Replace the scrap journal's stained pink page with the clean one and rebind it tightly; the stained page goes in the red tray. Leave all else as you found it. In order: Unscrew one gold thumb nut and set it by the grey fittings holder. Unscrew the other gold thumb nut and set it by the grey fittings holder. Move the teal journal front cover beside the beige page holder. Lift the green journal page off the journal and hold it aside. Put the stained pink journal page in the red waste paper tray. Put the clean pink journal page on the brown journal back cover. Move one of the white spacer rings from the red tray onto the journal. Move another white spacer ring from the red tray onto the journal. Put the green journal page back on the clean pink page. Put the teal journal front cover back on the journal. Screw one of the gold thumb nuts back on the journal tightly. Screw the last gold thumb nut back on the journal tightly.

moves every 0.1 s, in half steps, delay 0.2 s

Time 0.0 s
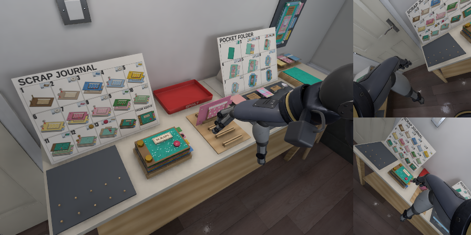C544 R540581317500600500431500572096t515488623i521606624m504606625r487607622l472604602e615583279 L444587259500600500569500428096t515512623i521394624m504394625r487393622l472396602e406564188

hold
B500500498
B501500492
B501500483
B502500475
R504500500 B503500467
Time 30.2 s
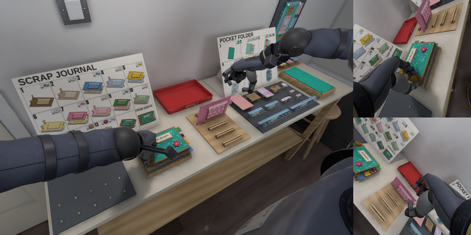C544 R559594389500600500423499564023t516520607i517574607m506544574r490540566l478539559e654537349 L485628338500600500496500400017t515470624i523437625m505438624r490458556l478458551e425551268

L498502502500394502500
L498502500498394502500e563502598
L498502500498392502500e566504591
L498502500498392502500e559512576
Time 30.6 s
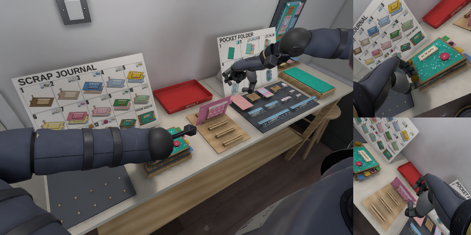C544 R559594389500600500423500564023t516520607i517574607m506544574r490540566l478539559e654537349 L485628338501600501566500425017t515470624i523438625m505438624r490458556l478458551e434554287

L498502498498394500500e561488562
L498502498498394500500e568454553
L498500498498420502500e550460534
L500500498498462502500t501487496m501503498
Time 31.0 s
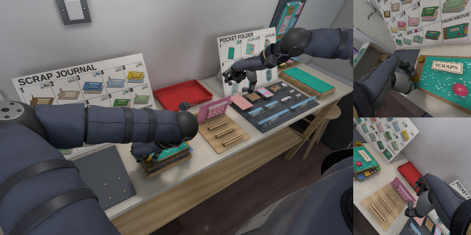C544 R559594389500600500423500564023t516520607i517574607m506544574r490540566l478539559e654537349 L485628338501600501600499492018t515471624i523438625m505438624r490458556l478458551e447550301

hold
L498502498
Lt502488497
L500502498498508500500t501494499i500503499m500502500
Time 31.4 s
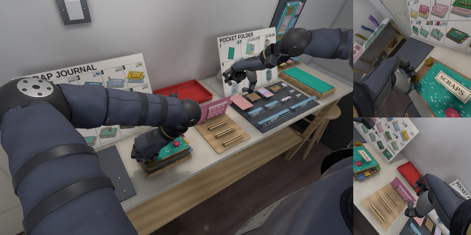C544 R559594389500600500423500564023t516520607i517574607m506544574r490540566l478539559e654537349 L485628338500600501598500519017t514470624i523438625m506438624r490458556l478458551e450549303

L498502498498520500500t500501500i500499500m499500500
L498502498498550500500t500502500i500498500m500498500
L500502500500584500500t499502500i500497500m500497500e475478471
L500500500500604500500t499503500i500496500m500495500
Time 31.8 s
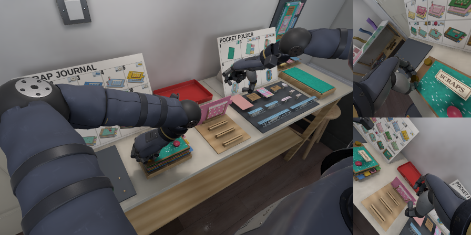C544 R559594389500600500423500564023t516520607i517574607m506544574r490540566l478539559e654537349 L485628338500600500600500508020t515472624i524437625m506437624r490458556l478458551e449548301

L500500500500610500500t500504500i500495500m500495501r500501502l500501502e451474440
L500500498500610500500t500503500i500496500r500501504l501502503e444478427
L500498498500610498500i500497500m500498501r500503505l501502506e440482412
L500498500500612498500r500501506l500501503
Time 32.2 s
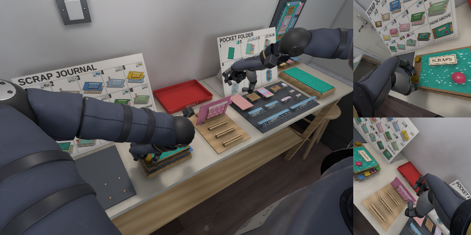C544 R559594389500600500423500564023t516520607i517574607m506544574r490540566l478539559e654537349 L485629338499600500578500437029t514476624i524432625m506432624r490458557l478459552e439542289

L500498500500612500500m500499500l500500502e449488405
L500498500502606500500m500499500r500499503l500500502e471478424
L500500500500598498500r500500502
L500500500500586498500r500500502e522438485
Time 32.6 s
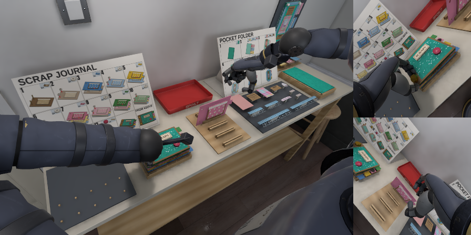C544 R559594389500600500423500564023t516520607i517574607m506544574r490540566l478539559e654537349 L485629338499600499507499400031t514477624i524430625m506431625r490460563l478460556e430539271

L500498502500560498500l500500502
L498498502500536498500e529458512
L498498502500526498500e509486505
L498498500500524500500e500500500
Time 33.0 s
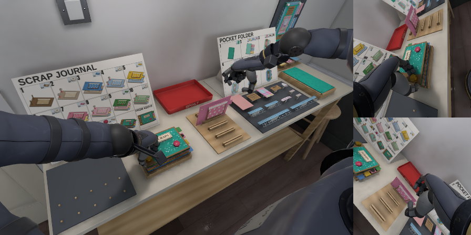C544 R559594389500600500423500564023t516520607i517574607m506544574r490540566l478539559e654537349 L485629338499600500454499411032t514477624i523430625m506430625r490460565l478460559e435528271

L498498502502524500500
L502500502500524500500e473540487
L502500500500526500500
L500500498500526500500
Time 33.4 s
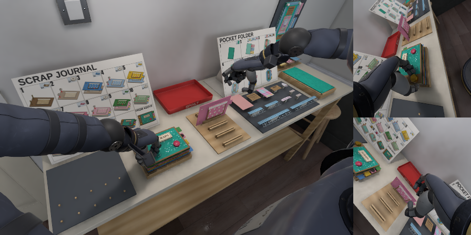C544 R559594389500600500423500564023t516520607i517574607m506544574r490540566l478539559e654537349 L485629338500600500440500420032t514477624i523430625m506430625r490460566l478460559e433531270

L496500500500534500500
L498500500500554500500e471580492
L500500498500568500500
L502500500500580500500
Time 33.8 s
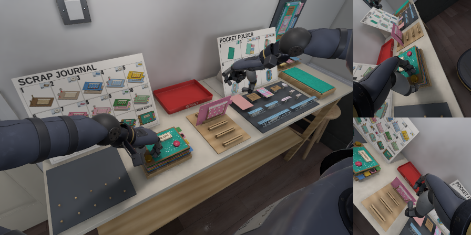C544 R559594389500600500423500564023t516520607i517574607m506544574r490540566l478539559e654537349 L485629338499600500423499437032t514477624i523430625m506430625r490460566l478460559e425547266

L500502500500596500500e513552556
L500502500500608500500
L502500500500612500500e540524585
L500500500500612500500
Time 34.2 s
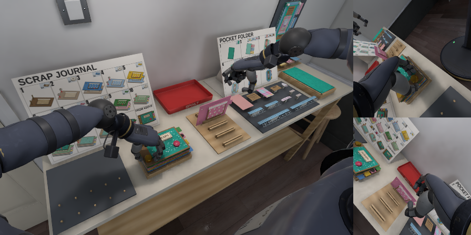C544 R559594389500600500423500564023t516520607i517574607m506544574r490540566l478539559e654537349 L485629338500600500400500495032t514477624i523430625m506430625r490460566l478460559e427558276

L500500500500610502500e554506583
L500502500500610502500
L500500500500612504500e560492570
L498500500500612504500
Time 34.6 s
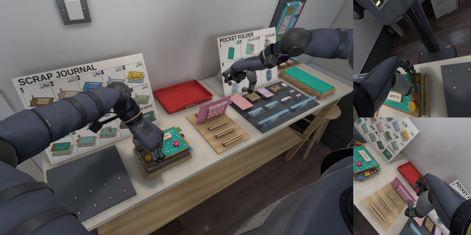C544 R559594389500600500423500564023t516520607i517574607m506544574r490540566l478539559e654537349 L485629338501600501428500569032t514477624i523430625m506430625r490460566l478460559e437561292

L498500502500612504500e553484549
L498502502500612504500
L498500502502612504500e535478526
L498500502502592502500
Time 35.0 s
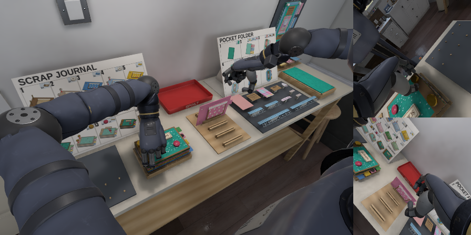C544 R559594389500600500423500564023t516520607i517574607m506544574r490540566l478539559e654537349 L485629338501600500502500600032t514477624i523430625m506430625r490460566l478460559e448559303

L500500500502548502500
L498500500
hold
L498500500500500502500
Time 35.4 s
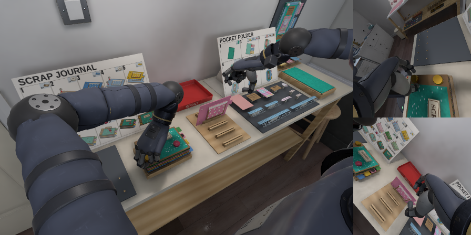C544 R559594389500600500423500564023t516520607i517574607m506544574r490540566l478539559e654537349 L485629338500600500551500586032t514477624i523430625m506430625r490460566l478460559e450557305

L500500500t501495500i500504500m500505500
L502500500500500500500
Lt500495500i500504500
L500502500t500495500i500504500m500504500
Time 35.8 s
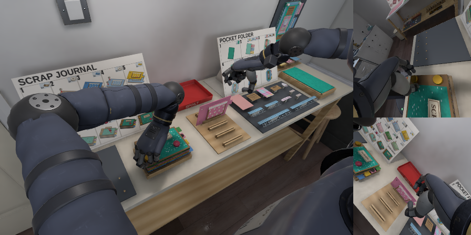C544 R559594389500600500423500564023t516520607i517574607m506544574r490540566l478539559e654537349 L485629338500600500552500586028t515475624i524432625m506432625r490460566l478460559e451557305

Lt500499500i500502500m500501500
Lt500496499m500501500
Lt501491497i500502499m500503498r500500498l501500498
Lt501486496i499504499m500505498r500500497
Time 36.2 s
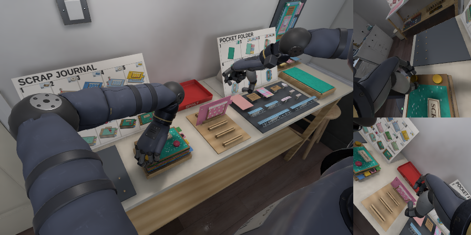C544 R559594389500600500423500564023t516520607i517574607m506544574r490540566l478539559e654537349 L485629338500600500551500586021t515472625i524436625m506436625r490460566l478460559e451557305

Ll501500497
Lt501486496i499505498m500506498r500500497
Lr500500497l501500498
Ll500500498
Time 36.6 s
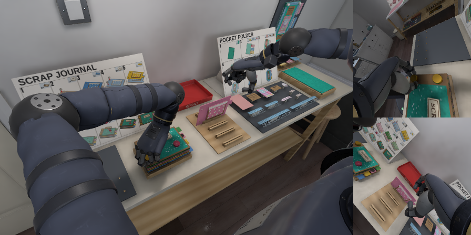C544 R559594389500600500423500564023t516520607i517574607m506544574r490540566l478539559e654537349 L485629338500600500551500586018t515470624i523437625m506437625r490460562l479460556e451557305

L498498498i500504499r500500497l500500498
Ll500500498
L498498498500480500500
L498498498500440500500r499499498l500499498e489508493
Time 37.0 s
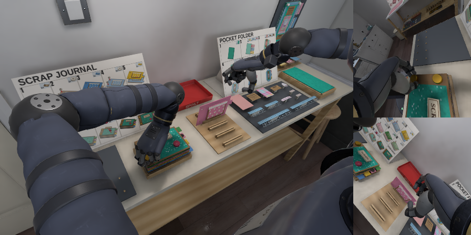C544 R559594389500600500423500564023t516520607i517574607m506544574r490540566l478539559e654537349 L485629338500600500552500586018t515470624i524437624m506437624r491460559l479460554e451557305

L498498498500408500500
L498498498500396500500e467516474
L498498498500392500500i499505499r500499499l500499499e460510465
L498498498500392500500
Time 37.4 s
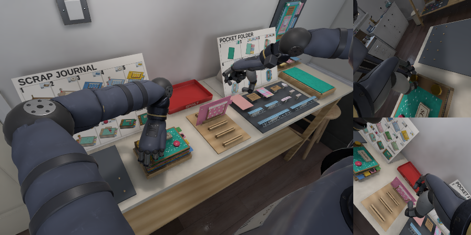C544 R559594389500600500423500564023t516520607i517574607m506544574r490540566l478539559e654537349 L485629338500600500497500600018t514470624i524437624m506437625r490459557l478459552e446560302

L498498498500394498500e446502443
L500498496500394498500t503487497r500499499
L500498498500392498500e443498425
L500498498500392498500
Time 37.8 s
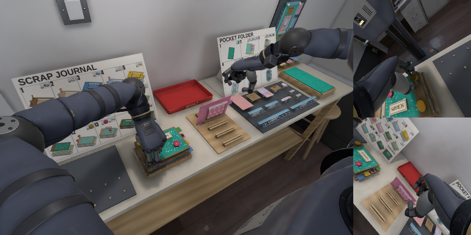C544 R559594389500600500423500564023t516520607i517574607m506544574r490540566l478539559e654537349 L485629338499600500428499569018t514470624i524437625m506437625r490458557l478458552e436561291

L500498498500392500500e453486420
L500498498500392500500
L500498498502396498500e471466426
L500498500502402498500
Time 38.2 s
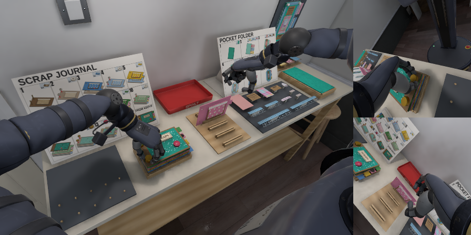C544 R559594389500600500423500564023t516520607i517574607m506544574r490540566l478539559e654537349 L485629338498600499400498498018t514469624i524437625m506437625r490458556l478458551e426558275

L500498500502412498500
L502498500502436498500e505446478
L502498500502460498500
L502498500500472500500
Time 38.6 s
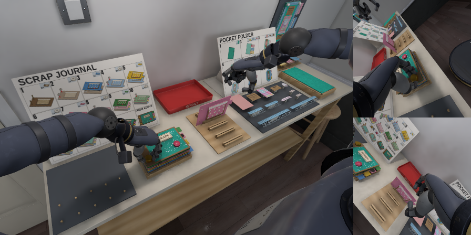C544 R559594389500600500423500564023t516520607i517574607m506544574r490540566l478539559e654537349 L485629338500600500420500441018t515469624i524437625m506437625r490458556l478458551e425548266

L500498500500474500500e519452508
L500498500500474500500
L500498500502474500500
L500498500500476500500
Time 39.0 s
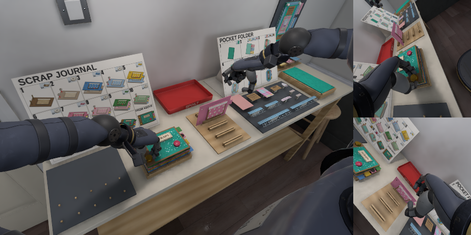C544 R559594389500600500423500564023t516520607i517574607m506544574r490540566l478539559e654537349 L485629338500600500433500426018t515469624i524437625m506437625r490458556l478458551e429538267

L500498500500474500500e527460513
L502500498498466500500e485522488
L502500498500456500500e453574470
L498498500502450500500t504488496l500500499e449592470
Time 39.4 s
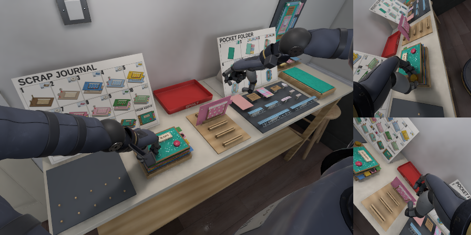C544 R559594389500600500423500564023t516520607i517574607m506544574r490540566l478539559e654537349 L485629338499600499449499414018t515469624i524437625m506437625r490458556l478458551e432532269

L498498502502450500500e464586484
L500498502500436500500e477578503
L500498502500416500500t502490497r500499500
L500498502502402500500t501492498i499505498m499505498
